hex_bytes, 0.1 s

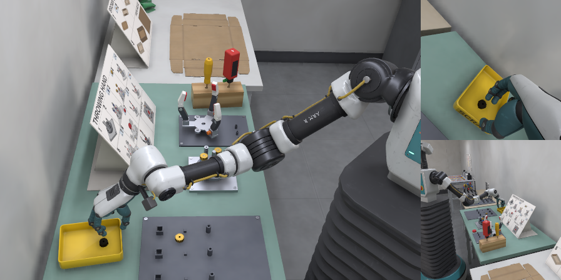R -202 940 710, 0 100 0, -95 0 -30, 35, tips 15 22 125, 23 71 126, 6 72 125, -10 40 64, -22 39 58. Base. Camera 1013, 4 66 75, 100 -6 0

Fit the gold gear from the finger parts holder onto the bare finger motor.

83C76E80081280E69AA378008008008008008008008008008017FB80C80A7F2807800800800
